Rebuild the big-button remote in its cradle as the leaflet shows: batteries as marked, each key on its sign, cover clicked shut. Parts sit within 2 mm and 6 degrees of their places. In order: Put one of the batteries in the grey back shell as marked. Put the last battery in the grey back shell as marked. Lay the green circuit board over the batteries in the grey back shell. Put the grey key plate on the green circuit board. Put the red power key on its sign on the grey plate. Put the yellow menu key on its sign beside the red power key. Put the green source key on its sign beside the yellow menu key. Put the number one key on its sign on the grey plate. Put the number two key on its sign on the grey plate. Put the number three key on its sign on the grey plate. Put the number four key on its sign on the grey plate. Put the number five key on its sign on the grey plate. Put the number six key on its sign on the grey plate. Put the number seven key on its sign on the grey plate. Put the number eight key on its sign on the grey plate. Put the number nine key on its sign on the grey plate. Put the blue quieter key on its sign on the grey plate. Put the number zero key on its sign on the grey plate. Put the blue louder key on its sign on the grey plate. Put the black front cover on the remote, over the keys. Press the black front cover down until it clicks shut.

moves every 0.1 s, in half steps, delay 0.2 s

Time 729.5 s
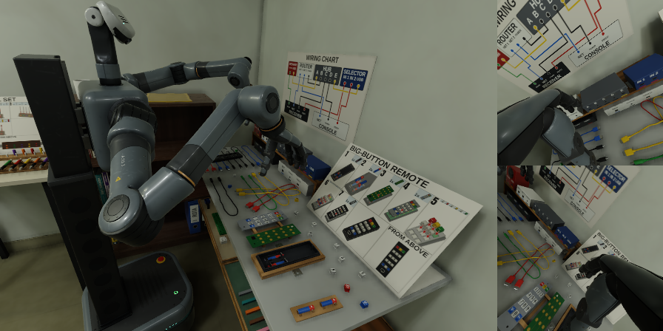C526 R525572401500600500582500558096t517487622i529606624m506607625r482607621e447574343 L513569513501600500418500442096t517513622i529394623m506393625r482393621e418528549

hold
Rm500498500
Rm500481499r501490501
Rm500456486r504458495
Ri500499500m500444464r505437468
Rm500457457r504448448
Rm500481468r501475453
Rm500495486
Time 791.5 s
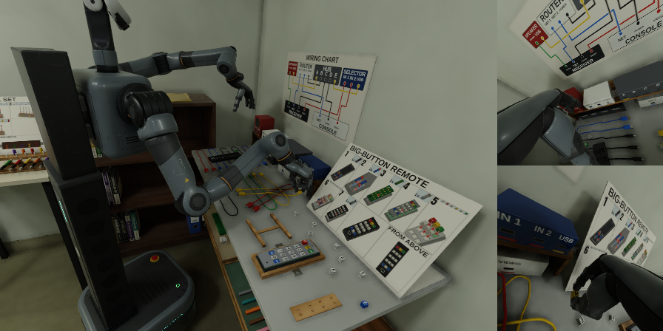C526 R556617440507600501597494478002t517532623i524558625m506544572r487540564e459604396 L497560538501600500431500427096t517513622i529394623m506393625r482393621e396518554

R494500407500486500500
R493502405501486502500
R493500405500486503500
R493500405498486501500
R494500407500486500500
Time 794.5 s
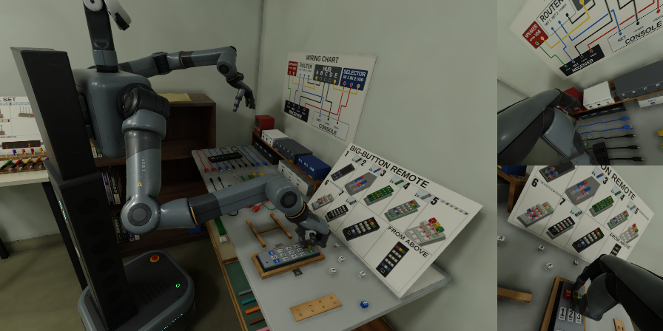C526 R551626382503600502600497507006t516530624i525561625m506544572r487540564e439595370 L497560538501600500431500427096t517513622i529394623m506393625r482393621e396518554

hold
hold
R500494500m500500501r500500501 L469490507500494500500
R500488500 L437480515500488500500
R498478501 L415472519500484500500
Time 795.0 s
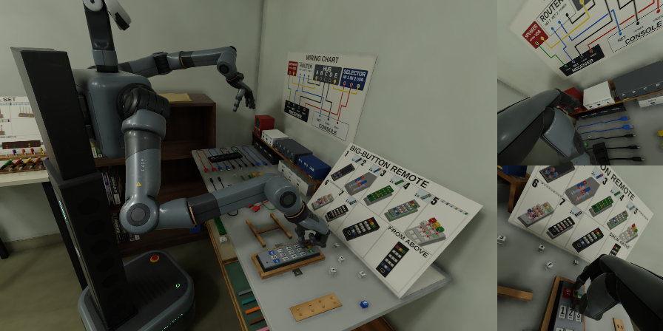C526 R551625382503600502600497507006t516531624i525562625m506544574r487540566e439595370 L495560539501600500433500426096t517513622i529394623m506393625r482393621e394518555

R497470505 L407470521500480500500
R493468526500494500500 L405470523498480501500
R487474551500490500500 L405470523500480503500
R479484576502486499500 L405470523500480503500
R472494592502482499500 L405470523500480503500
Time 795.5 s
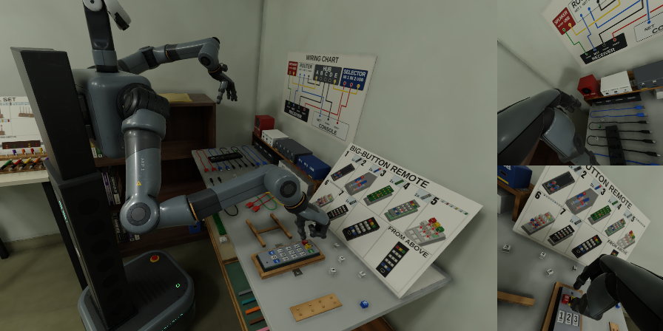C526 R550618388503600501599497511006t516531624i525562625m506544575r487540567e439594369 L470552544502600500446501416096t517513622i529394623m506393625r482393621e376513563

R467498596500480500500 L405470523500482503500
R468498598500482500500t500499500 L404470521500482503500
R470500596502482499500 L404470521498480501500
R470500596502482499500 L405470523498480501500
R470500596501482502500 L405470523500480503500
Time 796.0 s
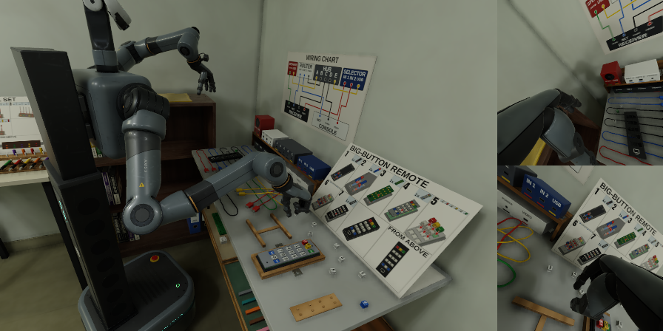C526 R542618414504600502596495528006t516530624i525562625m506544575r487540567e438597372 L444544551502600500463501407096t517513622i529394623m506393625r482393621e354509565

R468500598501482502500i500501500 L405470523500480503500
R470500596502480499500e518506513 L411472520500482503500
R468500595502480499500 L419476517500484503500
R468498595500482500500 L434478514501486502500
R470500593500482500500 L453484512500490500500
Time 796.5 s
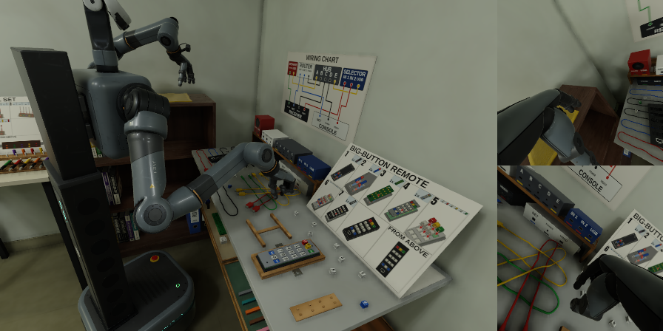C526 R533618441504600504589495544007t516530624i525563625m506544575r487540567e443599377 L420536556501600500479500402096t517513622i529394623m506393625r482393621e331508560

R471500595503482500500 L477492506498494501500
R470500596503482500500
R471500595500482500500
R471500595500482500500t500499500i500501500 L500500500
R468500595503482500500
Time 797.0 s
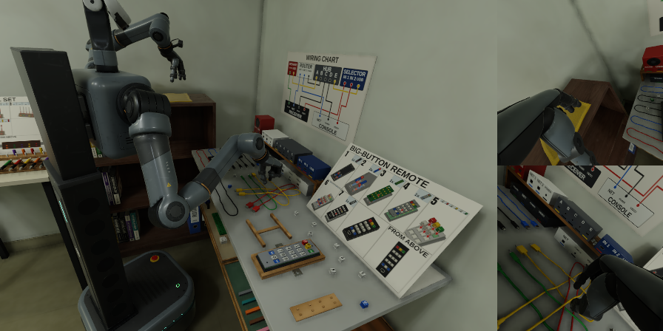C526 R525618467503600504581495559007t516530624i525563625m506544575r487540567e451603386 L414534558501600500484500401096t517513622i529394623m506393625r482393621e326508557

R467500596503480500500
R471500595500482500500 L500500500
R471500595500482500500
R470500596502482499500
R468498595502482499500
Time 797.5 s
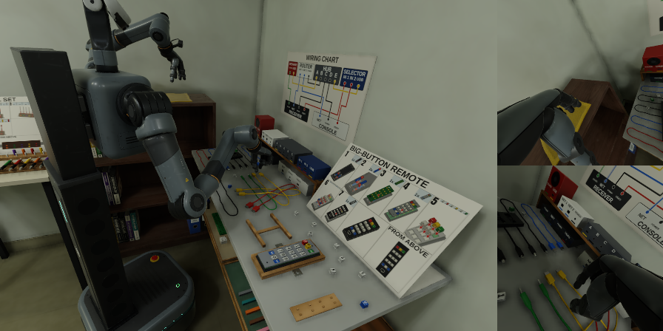C526 R517618494502600505569495572009t516529624i525564625m506544575r487540567e461605401 L413534558501600500484500401096t517513622i529394623m506393625r482393621e326508557

R468498595503482500500
R470500596503480500500
R473500597502480499500
R471500595502482499500
R470500593503484500500
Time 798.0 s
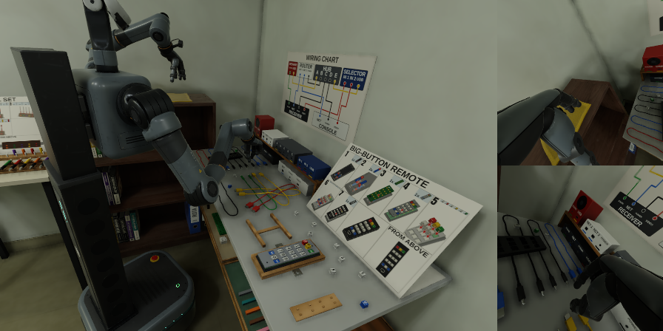C526 R508618521501600506555494584009t516529624i525564625m506544575r487540567e467604419 L413534558501600500484500401096t517513622i529394623m506393625r482393621e326508557

R471498595503482500500
R471498595500482500500
R471498595502482499500
R471500595503482500500
R473500597503482500500
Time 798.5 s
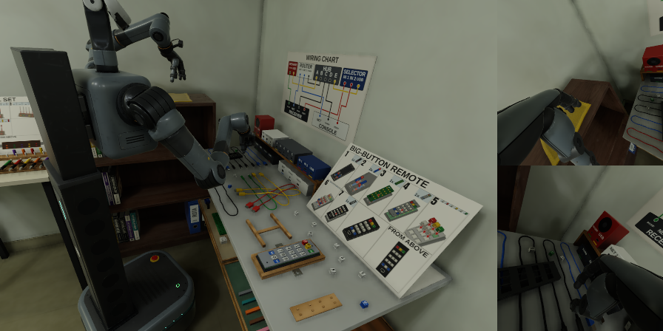C526 R500618548500600507540494592009t516529624i525564625m506544575r487540567e471598439 L413534558501600500484500401096t517513622i529394623m506393625r482393621e326508557

R473498597503484500500e505460573
R472502592503486500500e516448567
R477518580e518448555
R485534564e512456544
R492544535e509474524
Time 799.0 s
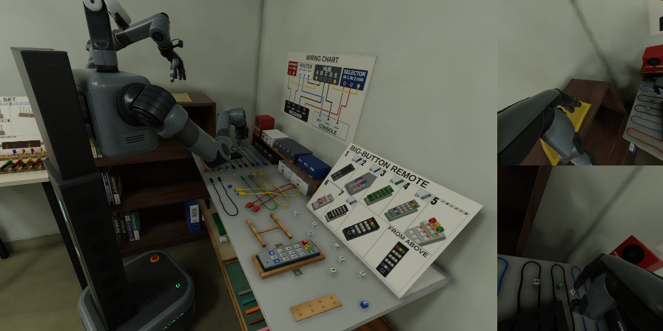C526 R492619574499600507527493596009t516529624i525564625m506544575r487540567e474586459 L413534558501600500484500401096t517513622i529394623m506393625r482393621e326507557

R499542511e502494506
R502528499
hold
R502500499500500500500
R502500499
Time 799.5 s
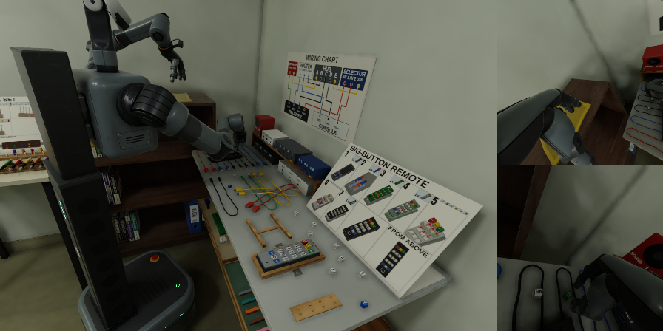C526 R490627578499600508527492596009t516529624i525564625m506544575r487540567e474583462 L414534558501600500484500401096t517513622i529394623m506393625r482393621e326508557

R500502500
R495506504
R492510506e499496506
Re503496503
R500502503
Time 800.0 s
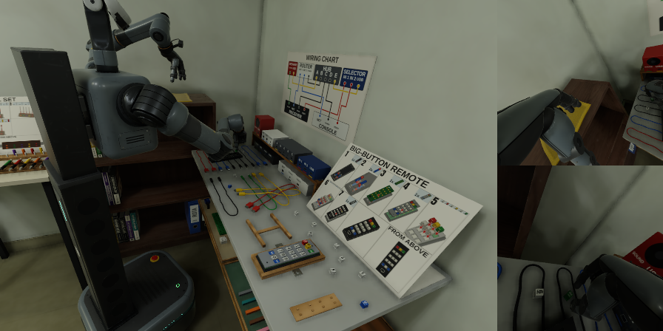C526 R489629579499600508527493596009t516529624i525564625m506544575r487540567e474582463 L414534558501600500484500401096t517513622i529394623m506393625r482393621e326508557

hold
hold
R498514501
R497528503t501504500i500496500
R498522501t501506500i500494500
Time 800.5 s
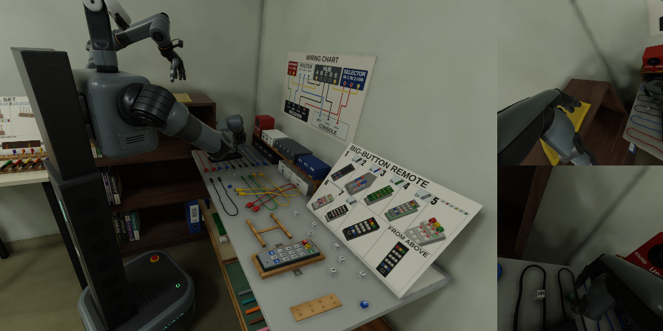C526 R489630580499600508527493596009t516529624i525564625m506544575r487540567e474582463 L413534558501600500484500401096t517513622i529394623m506393625r482393621e326508557

Ri499494500
Rt500505500i499494500
Rt500502499i500497499
Rm500500499r500500499
Rm500500498r500500498
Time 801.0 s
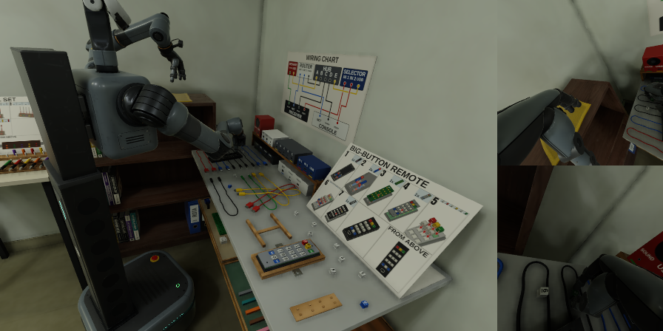C526 R489633580499600508527493596002t516533624i524559626m506544575r487540567e473583464 L413534558501600500484500401096t517513622i529394623m506393625r482393621e326508557

hold
Rm500500498
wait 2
R500494500
R500482500
R500454497
